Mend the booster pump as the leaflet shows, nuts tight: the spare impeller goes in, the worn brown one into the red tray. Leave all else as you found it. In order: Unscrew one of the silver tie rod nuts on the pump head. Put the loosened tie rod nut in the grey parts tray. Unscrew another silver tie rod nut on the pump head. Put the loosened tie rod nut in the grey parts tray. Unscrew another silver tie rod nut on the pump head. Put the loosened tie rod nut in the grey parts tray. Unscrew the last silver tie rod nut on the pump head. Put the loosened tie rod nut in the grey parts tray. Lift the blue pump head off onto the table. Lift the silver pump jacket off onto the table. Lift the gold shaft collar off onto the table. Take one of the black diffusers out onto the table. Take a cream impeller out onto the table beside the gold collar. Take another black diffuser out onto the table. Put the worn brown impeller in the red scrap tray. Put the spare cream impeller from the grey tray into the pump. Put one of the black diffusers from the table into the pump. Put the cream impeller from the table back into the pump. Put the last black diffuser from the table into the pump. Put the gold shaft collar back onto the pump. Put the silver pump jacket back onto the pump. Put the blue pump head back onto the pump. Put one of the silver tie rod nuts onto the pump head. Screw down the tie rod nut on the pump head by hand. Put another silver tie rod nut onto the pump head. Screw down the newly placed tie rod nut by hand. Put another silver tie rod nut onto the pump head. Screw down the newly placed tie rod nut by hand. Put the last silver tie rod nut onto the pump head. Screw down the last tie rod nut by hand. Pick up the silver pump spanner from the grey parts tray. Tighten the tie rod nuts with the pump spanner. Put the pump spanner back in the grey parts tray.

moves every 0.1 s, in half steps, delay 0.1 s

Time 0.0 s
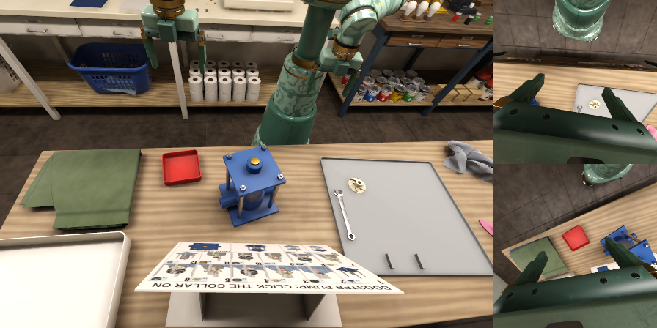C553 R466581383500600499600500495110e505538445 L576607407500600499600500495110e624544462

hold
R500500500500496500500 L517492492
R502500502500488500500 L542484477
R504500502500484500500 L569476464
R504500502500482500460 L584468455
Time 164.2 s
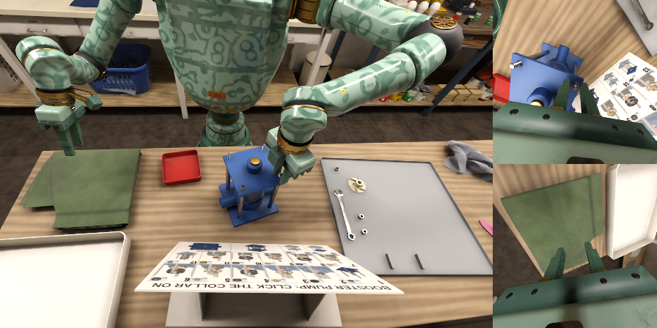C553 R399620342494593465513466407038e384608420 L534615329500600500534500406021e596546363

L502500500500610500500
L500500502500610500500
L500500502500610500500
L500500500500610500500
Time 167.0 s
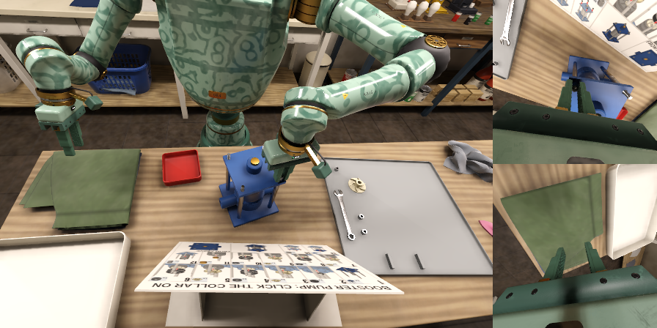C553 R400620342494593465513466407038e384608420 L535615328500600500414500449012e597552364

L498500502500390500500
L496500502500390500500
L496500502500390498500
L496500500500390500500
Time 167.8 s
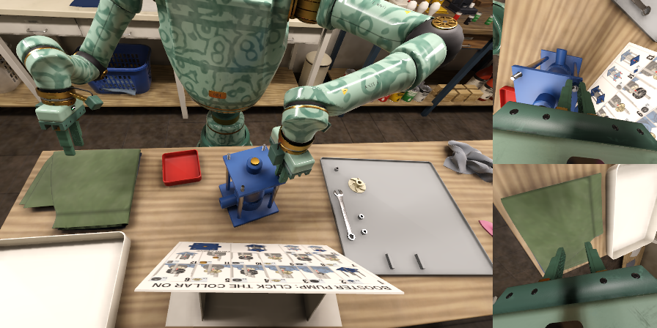C553 R400620342494593465513466407038e384608420 L535615329500600500554500416012e596543363

L496500498500390500500
L496500498500390500500
L498500498500390498500
L498500498500392498500
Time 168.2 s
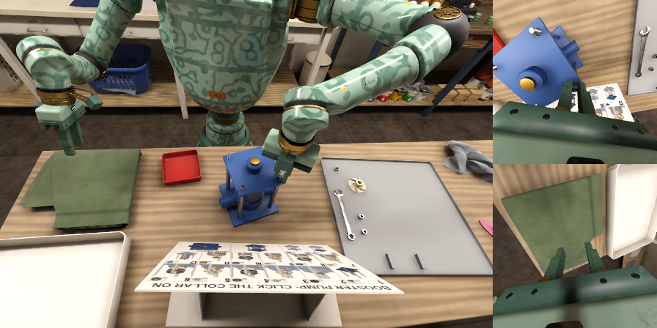C553 R400620343494593465513466407038e384608420 L535615329500600500598500481012e595539363

L498500498500390498500
L498500498498390498500
L498500498498390498500e490472499
L500500498500390498500
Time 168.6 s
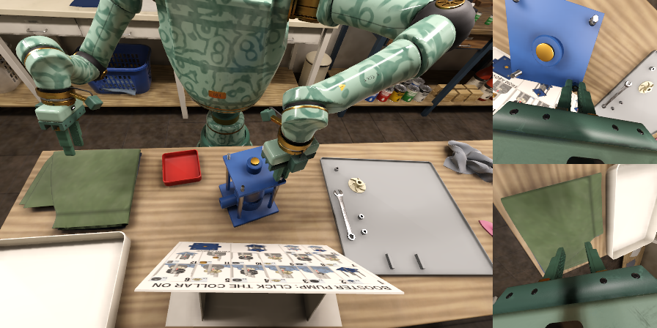C553 R400620342494593465513466407038e384608420 L534615329500600500582500557012e593535363

L500500500500390498500
L500498500500398498500
L500498500500434498500
hold
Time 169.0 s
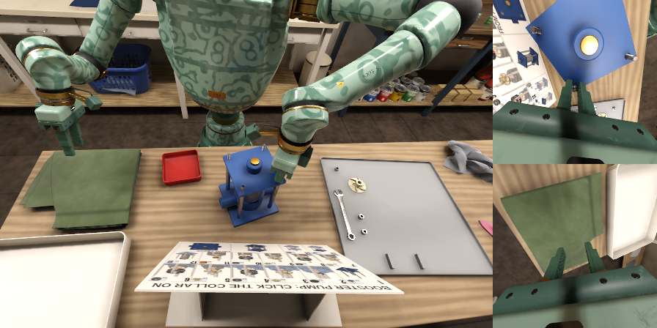C553 R399620342494593465513466407038e384608420 L534615329500600500528500596012e591530362

L500500500500496500500
hold
hold
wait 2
L500500502500500500514
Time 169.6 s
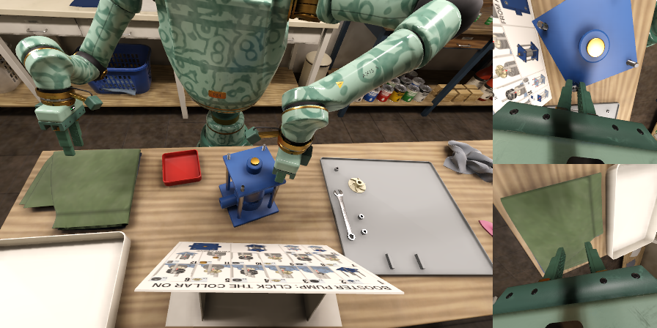C553 R399620342494593465513466407038e384608420 L534615329500600500526500597012e591530362

L500500502500500500509
hold
L500498500
L500498500500524500500
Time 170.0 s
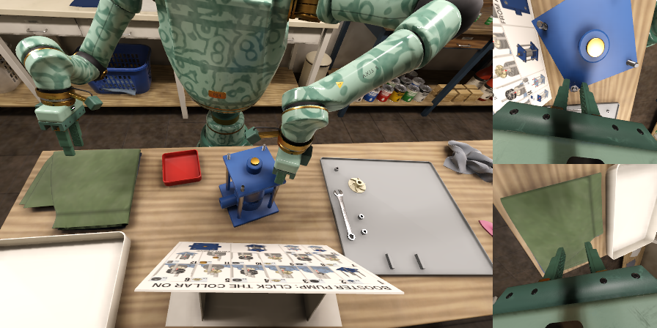C553 R399620342494593465513466407038e384608420 L534615329500600500526500597021e591530362

L500498500500568500500
L502500502500598500500
L502500500500608500500
L500500500500610500500
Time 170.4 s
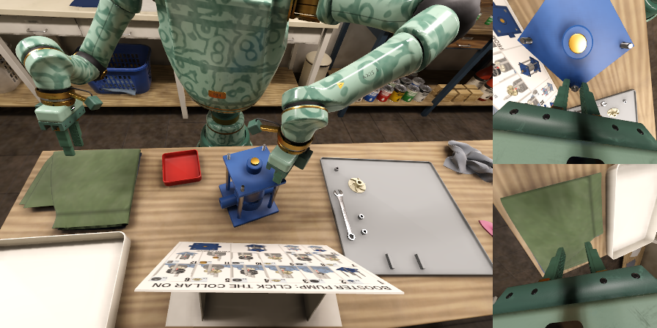C553 R399620342494593465513466407038e384608420 L534615329500600500570500571021e593534363

L500500500500610502500
L500500502500610502500
L500500502500610500500
L500500500500610500500
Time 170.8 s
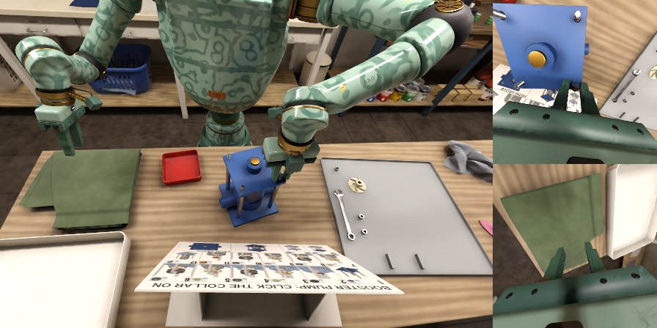C553 R400620342494593465513466407038e384608420 L534615329500600500599500489021e595539363

L500500500500610500500e502512500
L500500500500610500500
L500498500500610500500
L500500500500610500500
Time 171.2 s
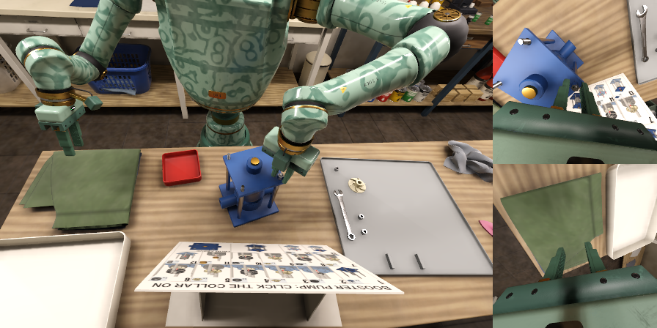C553 R399620342494593465513466407038e384608420 L534615329500600500568500427021e595543363

L500500500500610500500
L500500502500610500500
L500500502500610502500
L500500500500610502500
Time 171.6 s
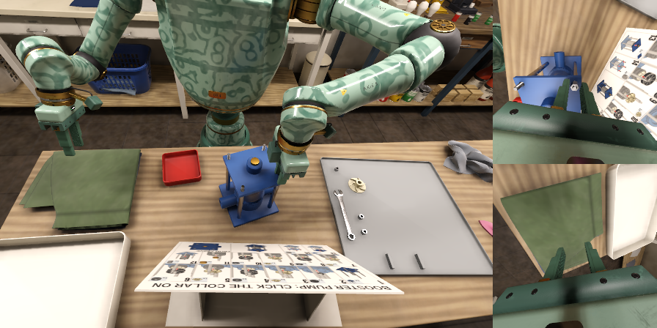C553 R399620342494593465513466407038e384608420 L534615329500600500495500400021e596547364

L502498500500610500500
L500498500500610500500
L500500500500610500500
L500500500500610500500
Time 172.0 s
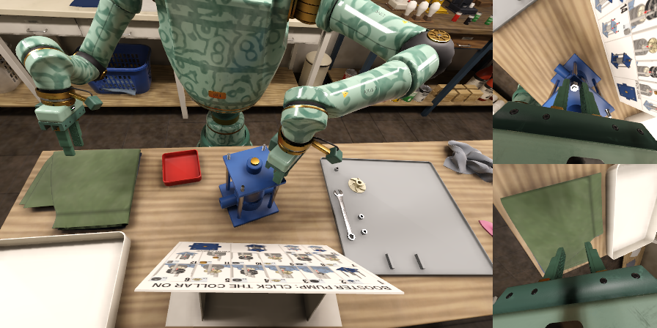C553 R399620342494593465513466407038e384608420 L534615328500600500424500435021e597552364

L500500500500608502500
L500500502500610502500
L500500502500610502500
L500498500500610500500
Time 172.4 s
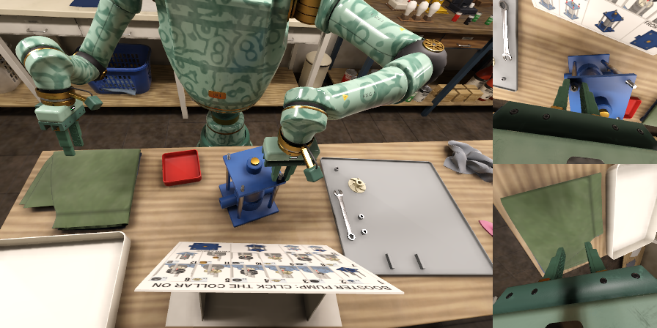C553 R399620342494593465513466407038e384608420 L534615329500600500400500509021e597556364

L500498500500610500500e498512500
L500500500500586502500
L500500500500544502500
hold
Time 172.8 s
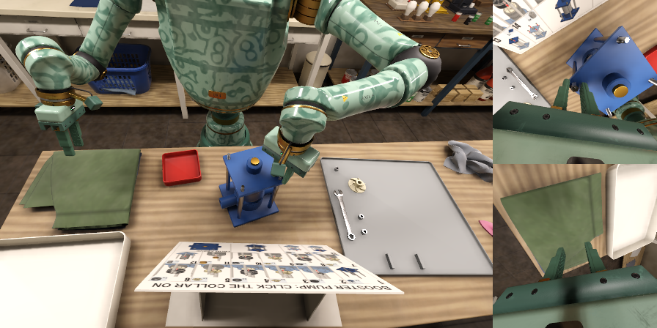C553 R399620342494593465513466407038e384608420 L534615328500600501428500570021e597558365

hold
L500500502500498500479
hold
hold
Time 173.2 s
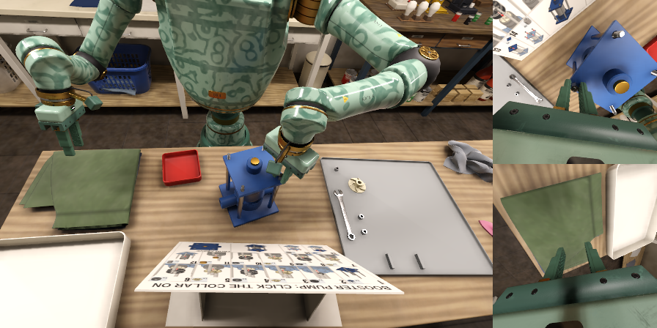C553 R399620342494593465513466407038e384608420 L534615328500600501429499571013e597558365

hold
L500500500500478498500
L500500500500436498500
L500498500498406498500
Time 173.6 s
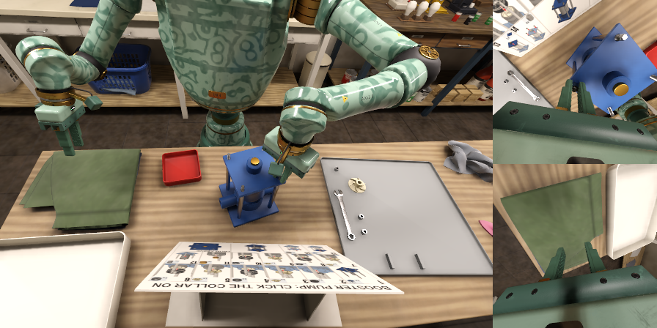C553 R400620342494593465513466407038e384608420 L534615328500600501416500555012e597557364

L500498502498396498500
L500500502500396500500
L500498502500394500500
L498498502500394498500
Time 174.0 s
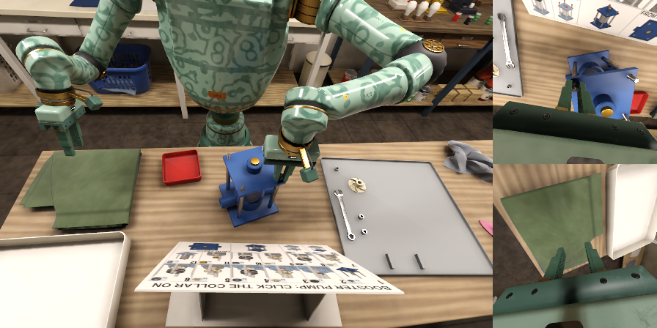C553 R400620342494593465513466407038e384608420 L535615328500600500402500481012e597554364

L498498502500394498500
L498498502500394498500
L496498502500394500500
L496498502500394500500e496474496
